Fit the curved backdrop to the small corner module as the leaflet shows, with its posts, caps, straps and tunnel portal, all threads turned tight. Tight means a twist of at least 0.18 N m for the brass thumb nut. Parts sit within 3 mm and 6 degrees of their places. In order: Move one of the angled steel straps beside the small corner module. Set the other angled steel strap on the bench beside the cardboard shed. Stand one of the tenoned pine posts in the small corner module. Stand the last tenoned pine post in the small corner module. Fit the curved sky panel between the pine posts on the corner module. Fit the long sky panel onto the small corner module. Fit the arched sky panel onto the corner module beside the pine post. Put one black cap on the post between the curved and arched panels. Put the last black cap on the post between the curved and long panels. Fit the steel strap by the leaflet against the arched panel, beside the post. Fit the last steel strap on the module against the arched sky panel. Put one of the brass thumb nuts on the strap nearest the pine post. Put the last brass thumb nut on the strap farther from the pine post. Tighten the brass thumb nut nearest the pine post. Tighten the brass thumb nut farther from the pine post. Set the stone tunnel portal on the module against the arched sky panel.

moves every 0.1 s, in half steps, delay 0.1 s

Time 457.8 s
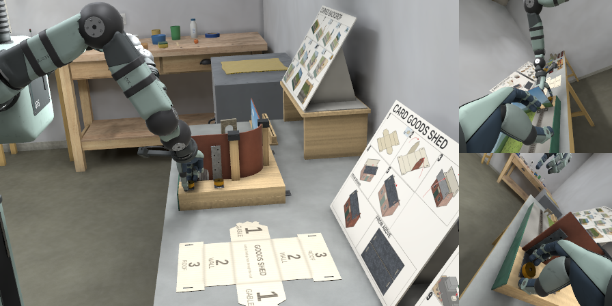C520 R468628551498599510527490596034t513516605i520562606m505563606r492534555e433526514 L439598606495589455442534574039t513487605i520435606m505435606r492466556e376553692

Rt500502500i499497500m500498500
R499498498t500505500i500494500m500494500
Rt500505500
R499498498t500505500i500494500m500494500
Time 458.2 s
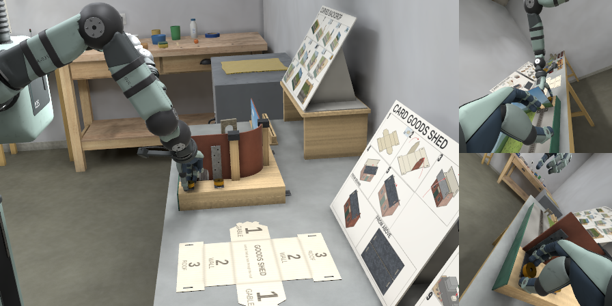C520 R468628551498599510527490596028t513518605i520558606m505560606r492534555e433526514 L439597606496589455442534574039t513487605i520435606m505435606r492466556e376553692

Rt500505500i500494500m500494500
Rt499500500i500494500m500494500
Ri500499500m500494500
Rt501515496i499492497m500494497r500500499
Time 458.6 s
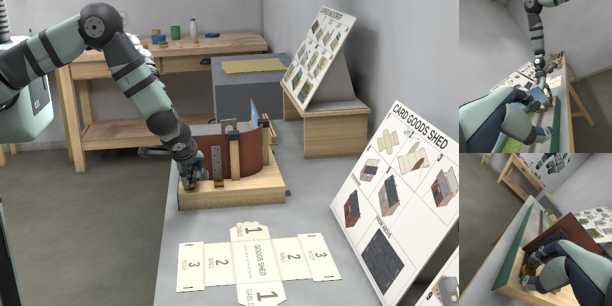C520 R468628551498599510527490596022t513519605i520554606m505554606r492534555e433525514 L439597606496589455442534574039t513487605i520435606m505435606r492466556e376553692

R498500496501502502500t503530488i498486494m499488493r500500497
Rt504536484i497483493m499486492
Rt504528489i497487495m500488494
Rt505530487i497485494m500486493r500500498
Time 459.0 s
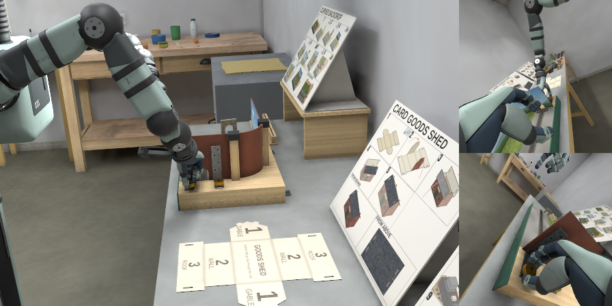C520 R468628551498599511528490595018t511523604i520553605m505554605r492534552e433526514 L439597606496589456442534574039t513487605i520435606m505435606r492466556e376553692

Rt506533485i497483493m500484492r500500498
Rt507536482i497481492m499482491r500500498
Ri496481492r500500498
Rr500498498
hold
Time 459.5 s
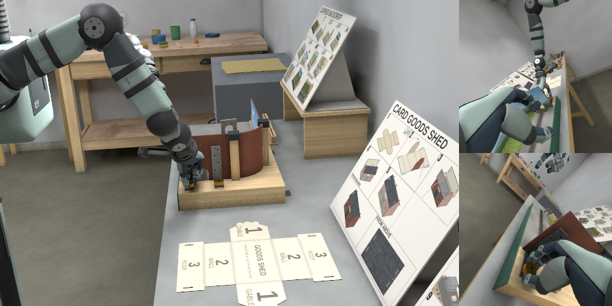C520 R468628550498599511528491595016t512524604i522553605m502552605r492534550e433526514 L439597606495589456442534574039t513487605i520435606m505435606r492466556e376553692

Rm502485492
Rt506535482r500499500
Rm502486492
Rm501486493
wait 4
R497498503501512497500
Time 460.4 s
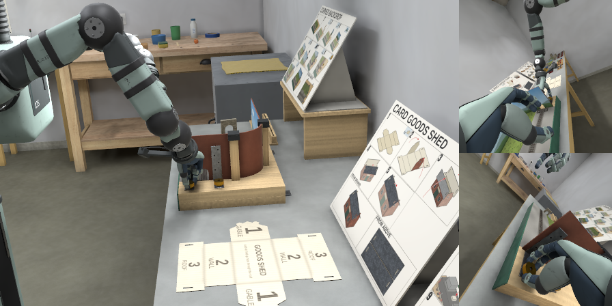C520 R468628550498599511528490595016t512524604i522553605m503552605r492532549e433526514 L439597606495589456442534574039t513487605i520435606m505435606r492466556e376553692

R495496504501526497500
R497496503499532498500
R497498503500532500500
R499496503500520500500
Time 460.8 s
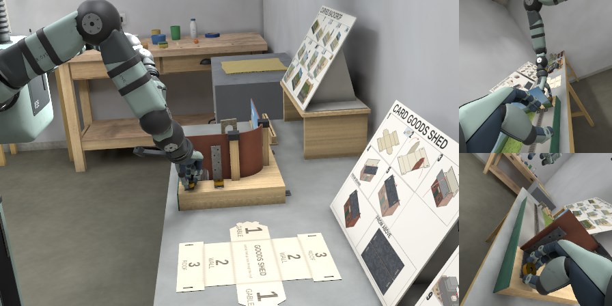C520 R468628551501599511545490589016t509524604i522552605m503553605r492532549e431522515 L439597605496589456442534574039t513487605i520435606m505435606r492466556e376553692

hold
R501498502502502499500
hold
R501496502500504500500
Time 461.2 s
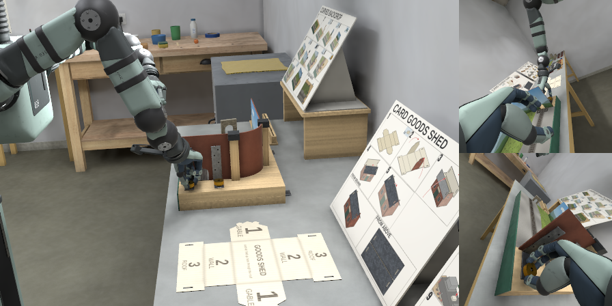C520 R467628551501599511550490586015t507525603i522551605m503554605r492532549e431522515 L439597605496589456442534574039t513487605i520435606m505435606r492466556e376553692

R502496504500516500500
R503496503502528499500
R503496503502522499500
hold
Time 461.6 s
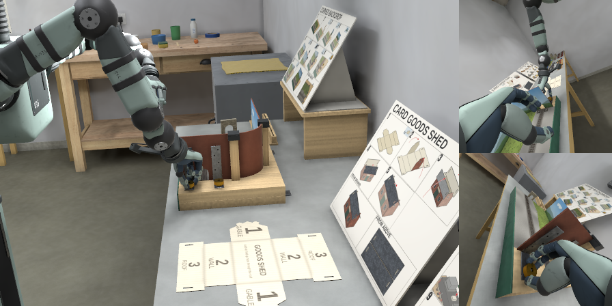C520 R468628551502599511561490579015t506525603i522551605m503553605r492532549e430521516 L439597606496589456442534574039t513487605i520435606m505435606r492466556e376553692

hold
R501496502499514498500
R502496504499526498500
R502496504501520497500
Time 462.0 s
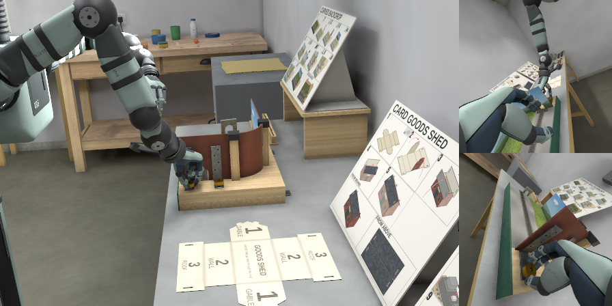C520 R468628551503599510567490574015t505525603i522551605m504553605r492532549e429520518 L439597605495589456442534574039t513487605i520435606m505435606r492466556e376553692

hold
Rt515534483
R503496501500502500500
hold
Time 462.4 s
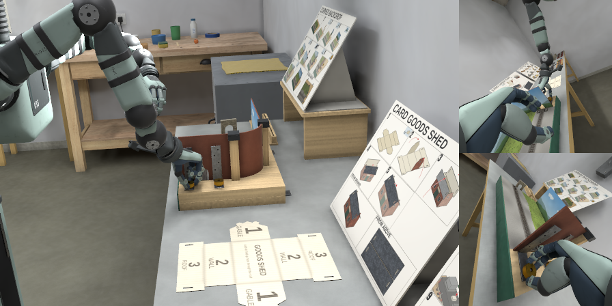C520 R468628551504599510571490570014t504525603i522551605m504553605r492532549e429519518 L439597605496589456442534574039t513487605i520435606m505435606r492466556e376553692

hold
R501494502500514500500
R501494502500526500500
R501494502502520499500
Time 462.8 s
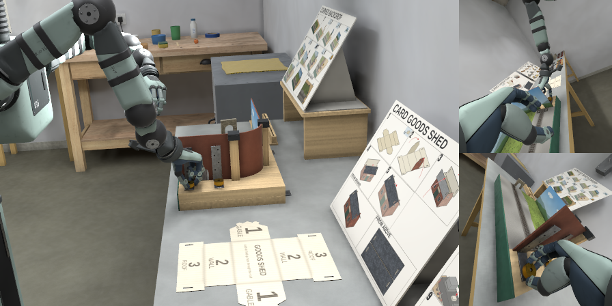C520 R468628551504599510576490565014t503525603i522551605m504553605r492532549e428518520 L439597605495589456442534574039t513487605i520435606m505435606r492466556e376553692

hold
hold
R499496503500516500500
R497496503500528500500
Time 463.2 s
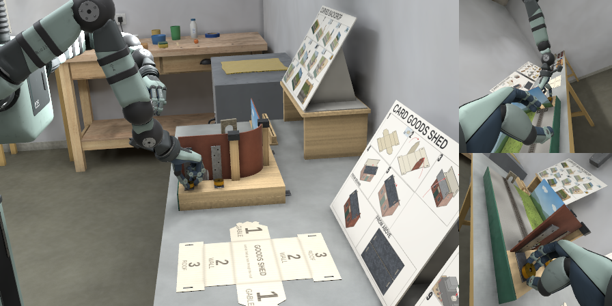C520 R468628551505599510580490559012t503526602i522551605m504551604r492532549e428518522 L439597605495589456442534574039t513487605i520435606m505435606r492466556e376553692

R497494503499520498500
R493496505500508500500
hold
Rt517529485
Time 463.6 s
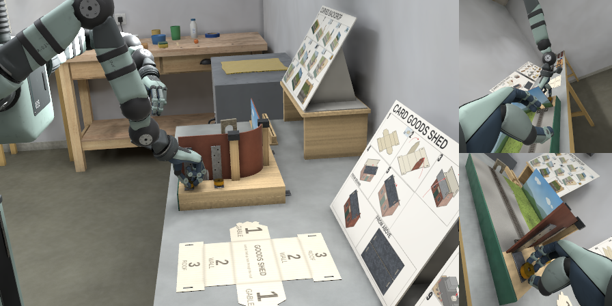C520 R469628550507599508587490549008t502529601i522551605m504548603r492532549e427517524 L439598605495589456442534574039t513487605i520435606m505435606r492466556e376553692

Rt513522491i496486495m500493497
R492496508t505507498i499495498m500498499
Rt500499500i500499500m500501500
Rt500499500i500500499
Rt501499500i500501500m500501500
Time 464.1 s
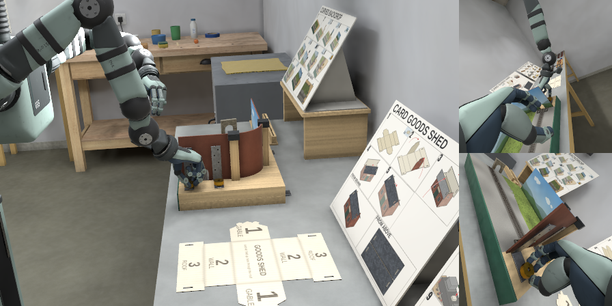C520 R469627551507599509587490548011t500528601i522552605m503550604r492532549e427516524 L439597605495589456442534574039t513487605i520435606m505435606r492466556e376553692

hold
Rt503498500i500503500m500502499
Rt507494502i500507500m501507500r500500502
Rt512489503i499509500m501513501r500501504
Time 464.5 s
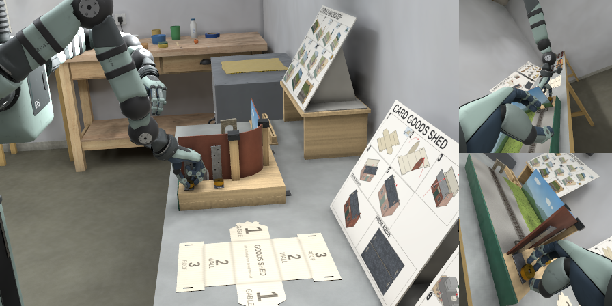C520 R468627551507599509587490549015t499525601i522554605m503552604r492532549e426516525 L439597606496589456442534574039t513487605i520435606m505435606r492466556e376553692

Rt515489503m502513501r500502505
Rt515491502i499504500m501506501r500501504
Rt507497501i499502500r500501503
Rt500501500
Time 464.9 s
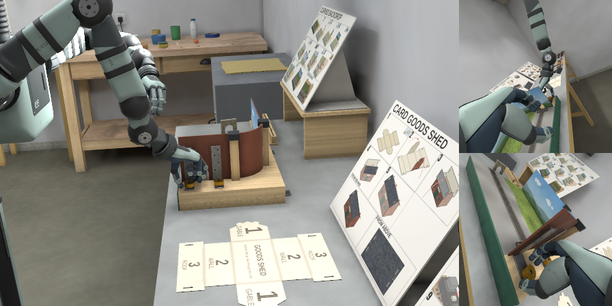C520 R468627552507599509587490549037t515513604i521562605m505564605r492533554e426516525 L439598606496589455442534574039t513487605i520435606m505435606r492466556e376553692

Rt496503500
hold
hold
hold
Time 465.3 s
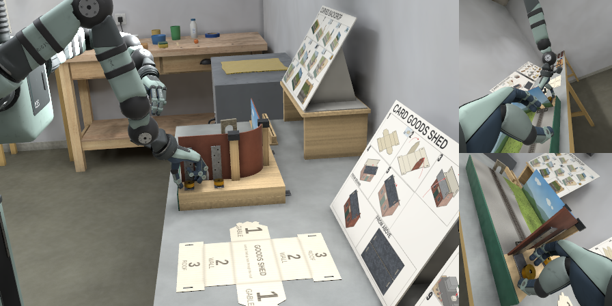C520 R468627551507599509587490549034t513516605i520563605m505563605r492534555e426516525 L439598606496589455442534574039t513487605i520435606m505435606r492466556e376553692

Rt500501500
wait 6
R498500496500468500500
R498502494500436500500
R499502492502426499500
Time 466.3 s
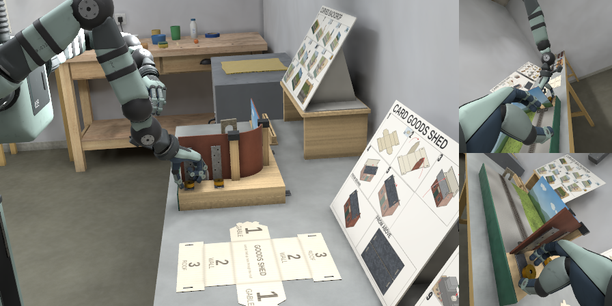C520 R468628551504599509573491568034t513516605i520563605m505563605r492534555e429519519 L439597606496589455442534574039t513487605i520435606m505435606r492466556e376553692

R500500494502430499500
R498498496500456500500
hold
R496498502500498500500
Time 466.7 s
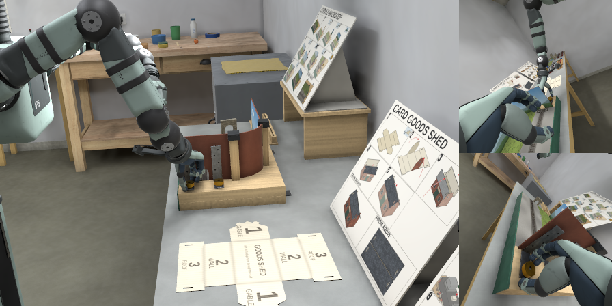C520 R468628550501599510546491588034t513516605i520563605m505563605r492534555e431523515 L439598606495589456442534574039t513487605i520435606m505435606r492466556e376553692

hold
Rt500502500i500499500m500499500
Rt500505500i500496500m500496500
hold
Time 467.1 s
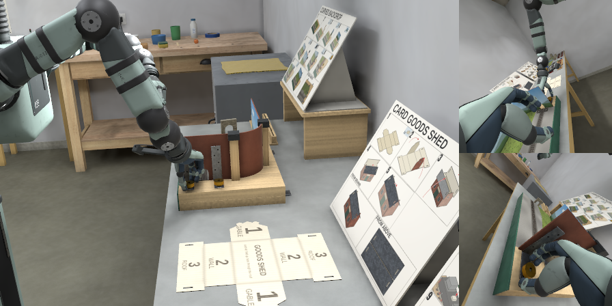C520 R468628551501599511546490588032t513517605i520562605m505562605r492534555e431523515 L439597606496589456442534574039t513487605i520435606m505435606r492466556e376553692

Rt500505500i500495500m500496500
Rt500504500i500496500m500496500
Rt500499500i500496500m500496500
Rt500499500i500495500m500496500
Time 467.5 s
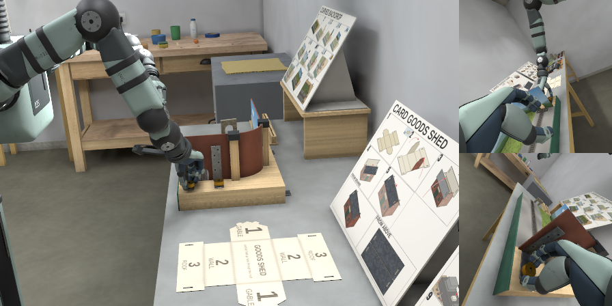C520 R468628551501599511546490588023t513521605i520556605m505557605r492534555e431523515 L439597606496589455442534574039t513487605i520435606m505435606r492466556e376553692

Rm500496500
Rm500495500
Ri500501500
Rt501508498i499497499m500498499
Rt502520494i499491497m500494496r500500498
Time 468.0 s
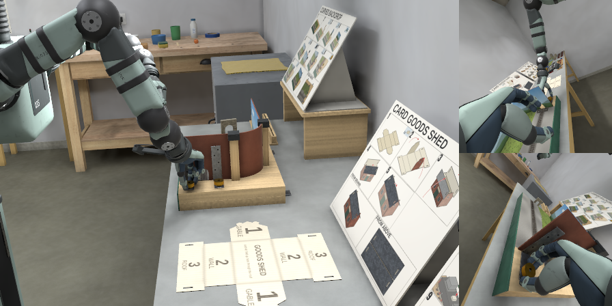C520 R468628551501599511546490588022t513519605i520554605m505553606r492534555e431523515 L439598606496589455442534574039t513487605i520435606m505435606r492466556e376553692

R497500497503502501500t502524492i498488496m500491495
R497500499502514499500t502522493r500500497
R497498499500526500500m500490496
R497498499500518500500r500500498
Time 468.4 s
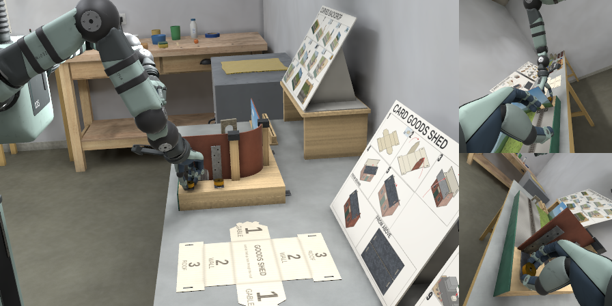C520 R468628551501599511555490583018t512522604i520553605m505553605r492534553e431522515 L439597606495589456442534574039t513487605i520435606m505435606r492466556e376553692

R499498498500506500500r500500498
hold
Rr500500498
hold
Rt505521493r500500498
Rt513520494
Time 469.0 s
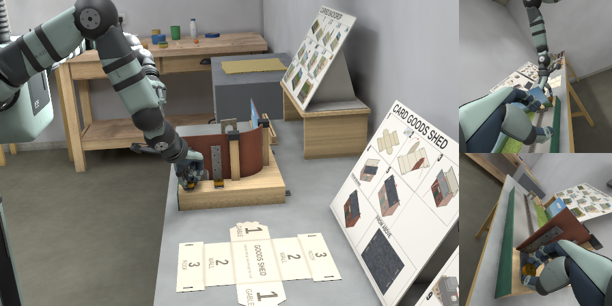C520 R468628551502599511557490581018t511522604i520553605m506553605r492534550e430521516 L439597606496589455442534574039t513487605i520435606m505435606r492466556e376553692

hold
hold
Rt508519493m499491496
Rt503513495i499492497m499492497
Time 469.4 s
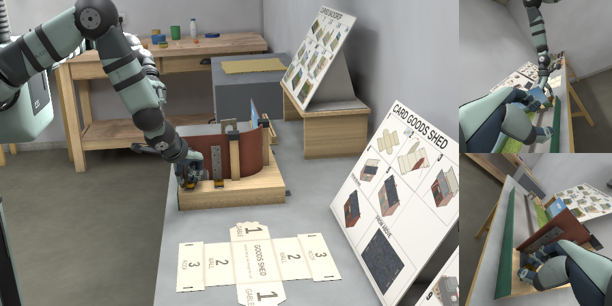C520 R468628552502599511557490581008t527530602i519550604m505552604r492534549e430521516 L439598606496589455442534574039t513487605i520435606m505435606r492466556e376553692

Rt499502499i499494498m500495498
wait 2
Rt496498501
Rt494498501
Rt492499501
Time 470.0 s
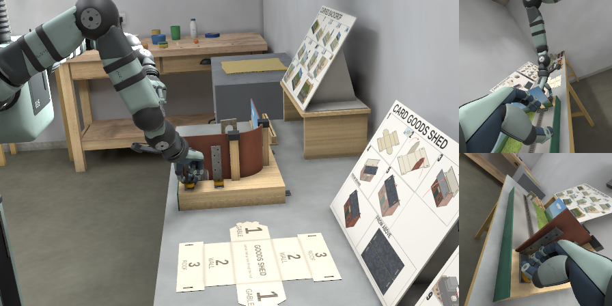C520 R468628552502599511557490581003t528534600i519549604m505551604r492534549e430521516 L439598606496589455442534574039t513487605i520435606m505435606r492466556e376553692

Rt491499501
Rt490499501
Rt490489502i500506500m501506499
Rt490483502i499506500
Rt492480502m501506498
Rt495478502i500506499m501507499
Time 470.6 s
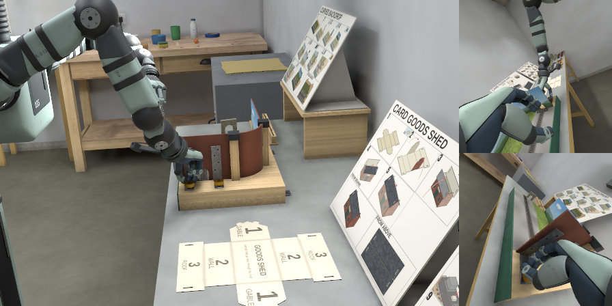C520 R468627551502599511557490581016t523526601i519553604m506556603r492534549e430521515 L439597606496589455442534574039t513487605i520435606m505435606r492466556e376552692

Rt502486500i501506499m501508500
Rt506501500i502505499m500506501
Rt506509500i502506499
Rt502507501i500505501m498501502
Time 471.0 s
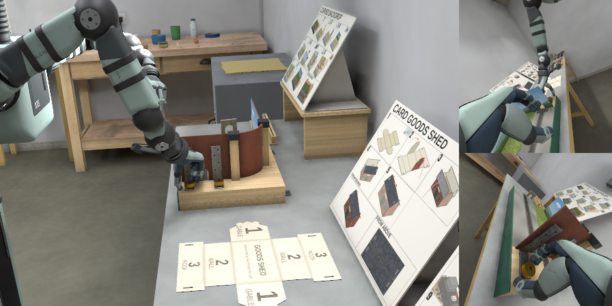C520 R468628551502599511557490581037t523512602i520560603m507564603r492534549e430521515 L439598606495589456442534574039t513487605i520435606m505435606r492466556e376553692

Rt499500502i498502502m498500502
Ri497498501m498499501
Rt498497501i497498501
Rt499497501i499500501m499499500
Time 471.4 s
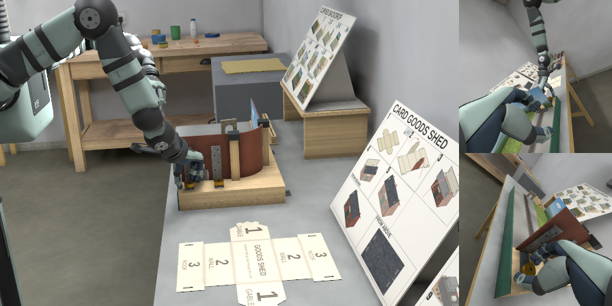C520 R468628551502599511557490581035t524515604i518562604m505564605r492534549e430521515 L439597606496589455442534574039t513487605i520435606m505435606r492466556e376553692

Rt499498500
Rt493512501i501494501m499494502
Rt493520499i501488498m499488496
Rt495521498i501487497m500488496
Rt499523494i500488496m500488495
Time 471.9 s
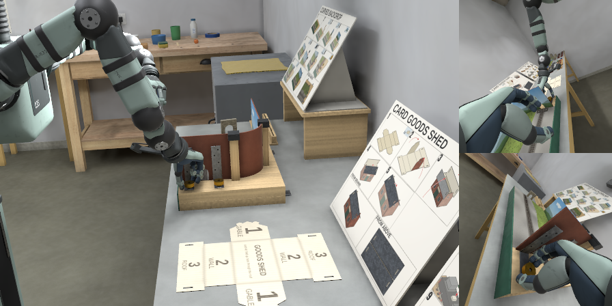C520 R468628551501599511557490581020t518523605i518556605m503555604r492534549e430521515 L439597606496589455442534574039t513487605i520435606m505435606r492466556e376553692

Rt497526491i499488496m501489494
Rt495527491i499488496
Rt492527490
Rt492528489
Rt492528489
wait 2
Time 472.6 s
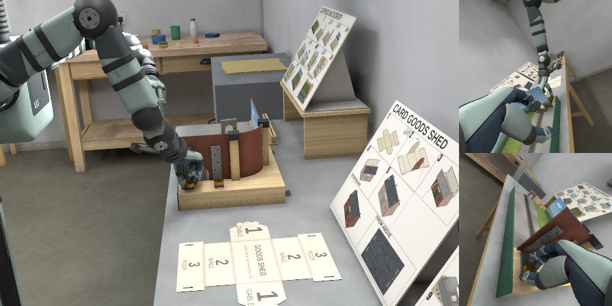C520 R467628551501599511558491581017t516525606i519554604m503554603r492534549e430521516 L439597606496589455442534574039t513487605i520435606m505435606r492466556e376553692

R504498498501514497500
R504496498501524497500
R504496498498518496500
hold
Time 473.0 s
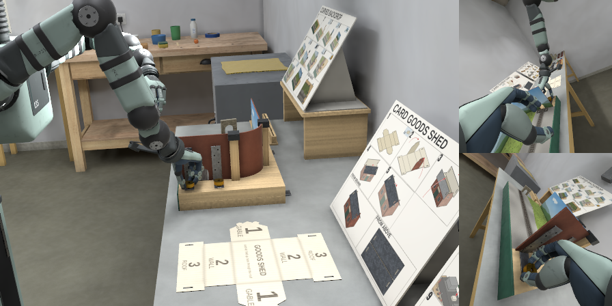C520 R467628551503599510567491574017t514525606i519554604m504555603r492534549e429520517 L439597606496589455442534574039t513487605i520435606m505435606r492466556e376553692

R506498498501502497500
hold
R507496497501502497500
R509498496501514497500
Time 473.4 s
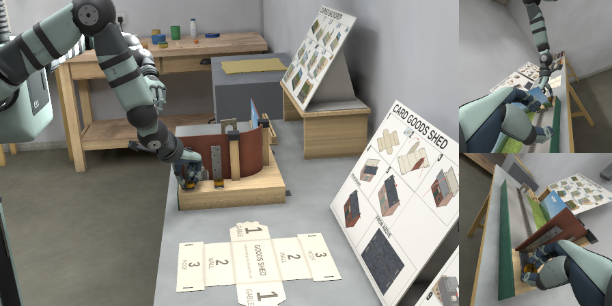C520 R467628551503599510568491573017t514525606i519553604m504555603r492534549e429520517 L439597606496589456442534574039t513487605i520435606m505435606r492466556e376553692

R511498495501526497500
R511498495501520497500
R511498495500508496500
hold
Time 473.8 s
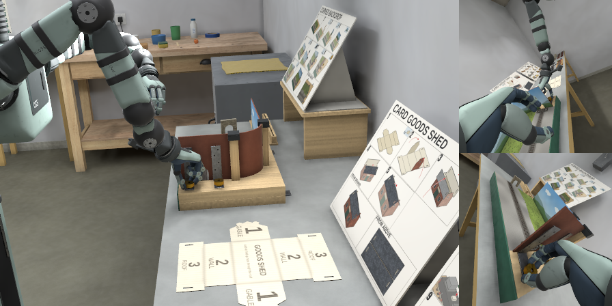C520 R467628551504599510576490564018t512524606i519553604m504555603r492534549e429519519 L439597606496589455442534574039t513487605i520435606m505435606r492466556e376553692

hold
R510498494t504521494i499493498m500491496
R510498494500502496500t501507499i500497499m500497499
Rt499500500i500501500m500501500
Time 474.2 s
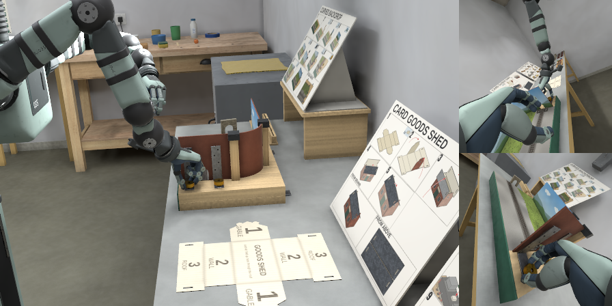C520 R468628551505599510576490564019t514523606i520553604m504555603r492534549e429519519 L439597606496589455442534574039t513487605i520435606m505435606r492466556e377552692

Rt498500500
R504500494t498501499i499501500m500502500
Rt498502499m500502500
Rt499500499i500503500m500504500
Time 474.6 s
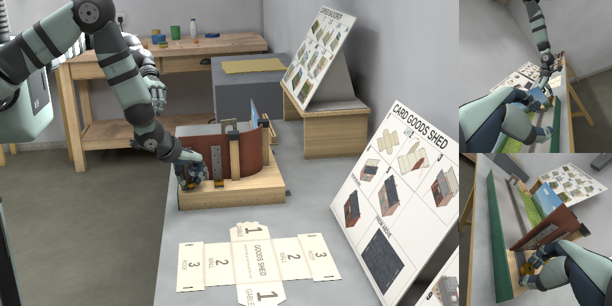C520 R469628550506599510577489563024t513519606i520555604m504556603r492534549e429519519 L439598606495589456442534574039t513487605i520435606m505435606r492466556e376553692

Rt499496498i500508500m500508501r500500502
Rt499493498i500511501m501509502r500500504
Rt500495498i500507501r500500505
Rt500498499r500500504
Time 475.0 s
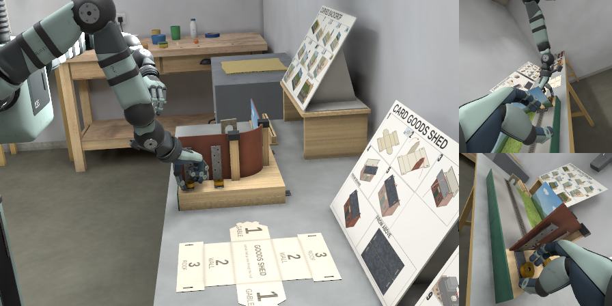C520 R469628550506599510577489563038t512514604i520564605m505565604r492533552e429519519 L439597606496589455442534574039t513487605i520435606m505435606r492466556e376553692

Rt501501500i500499500m501500501r500500503
Rt501502501i500498500
Rm500498500
Rm500497500
Rt500501500
R497498499500496500500
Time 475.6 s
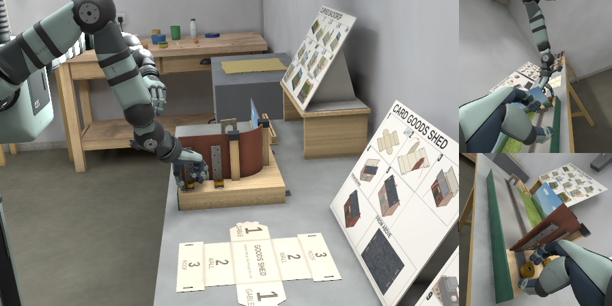C520 R469628550506599510577489563035t513516605i520563605m505564605r492533555e429519519 L439597606496589455442534574039t513487605i520435606m505435606r492466556e376553692

R494498500498478501500
R490498502499458503500
R494498500499448503500
R497500497500448500500
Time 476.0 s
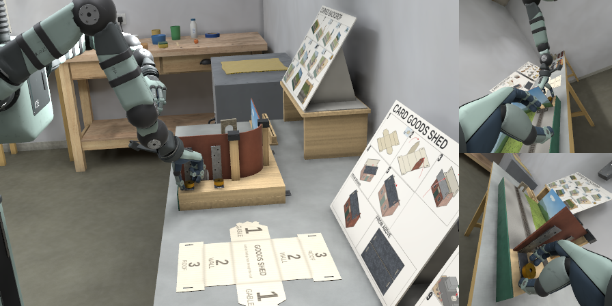C520 R467628551502599510561490578034t513516605i520563605m505563605r492533555e430521516 L439597606496589455442534574039t513487605i520435606m505435606r492466556e376553692

R497500497500448500500
R497498499500452500500
R497498499500470500500i501501500
hold
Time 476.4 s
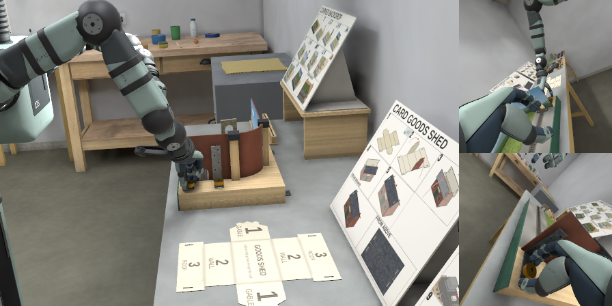C520 R467628551499599510529491595034t513516605i519562605m505563605r492533555e432525514 L439598606495589456442534574039t513487605i520435606m505435606r492466556e376553692

hold
R498500501t500502500i500499500m500498500
R499500503503500501500t500505500i500495500m500495500
Rm500495500
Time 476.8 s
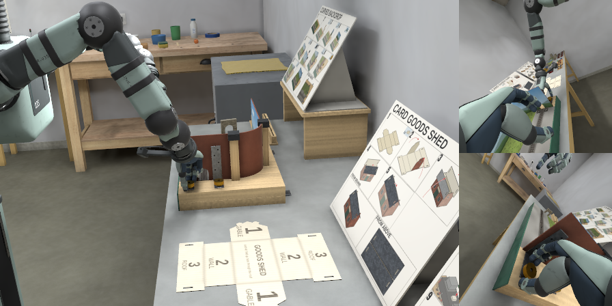C520 R467628551498599510527490596032t513517605i520561605m505562605r492533555e433526514 L439597606496589456442534574039t513487605i520435606m505435606r492466556e376553692

Rt500505500i500495500m500495500
Rt499500500i500495500m500495500
Rt500499500i500495500m500495500
Ri500495500m500495500
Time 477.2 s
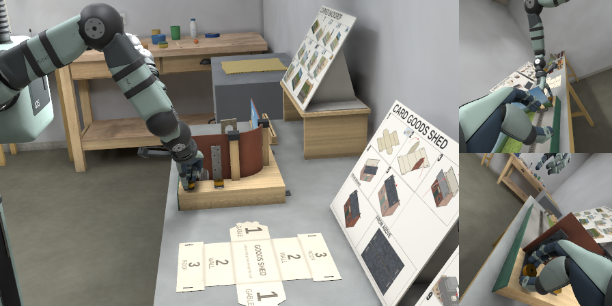C520 R467628551498599511527490596023t513519605i520555605m505555605r492533555e433526514 L439597606496589455442534574039t513487605i520435606m505435606r492466556e376553692

Ri500495500m500495500
Rt500501500i500495500m500500499
Rt500507499i500498499m500497499
Rt501517496i499495498m500493497r500501499
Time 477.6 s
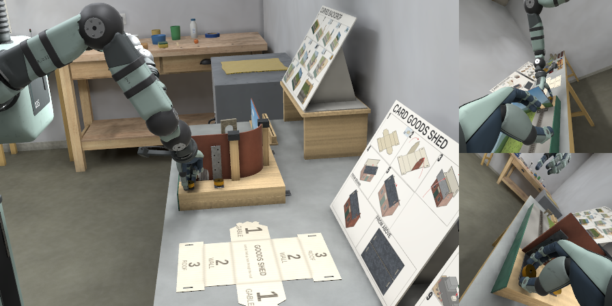C520 R468628552498599511527490596021t513518605i520550606m505553605r492533555e433526514 L439598606496589455442534574039t513487605i520435606m505435606r492466556e376553692

R498500496500502500500t501521494i498493496m499491496r500500497
R497500497500512500500i498492497m499491496
R497498499500522500500i498491497m499489496r500500498
R499498498500526500500r500500498
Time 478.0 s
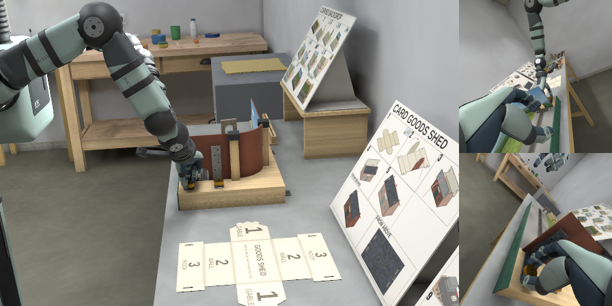C520 R467628551498599511535490593018t512521604i520550605m505553605r492534552e432524514 L439597606496589455442534574039t513487605i520435606m505435606r492466556e376553692

R499498498499526498500r500500498
R501498497499516498500t503519495i499491497m500488495r500500498
Rt504521493i498490496m500486493r500500498
Rt505524492i498489496m500485493r500500498
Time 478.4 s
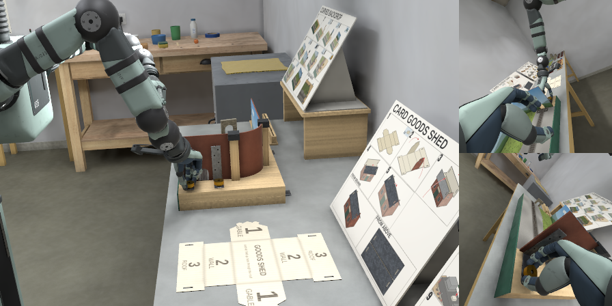C520 R467628552500599511546490588017t511521604i520549605m506553606r492534550e431523515 L439597606496589455442534574039t513487605i520435606m505435606r492466556e376553692

Rt505525491m499485493r500501498
R500498496500504500500
R500498496500512500500
R501500497502520499500
R500498496502516499500t505525491r500501499
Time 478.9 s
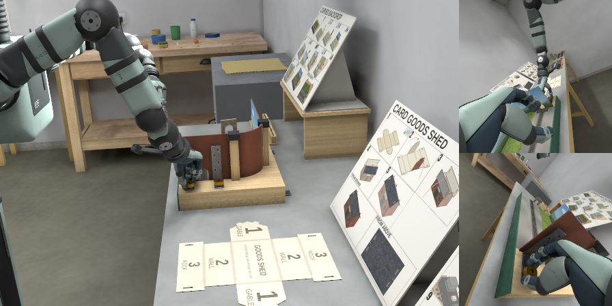C520 R467628552501599511551490585017t511522604i520549605m506553606r492535548e431522515 L439597606496589455442534574039t513487605i520435606m505435606r492466556e376553692

R500498496
hold
Rt507525491m499484492
R502498495499502498500
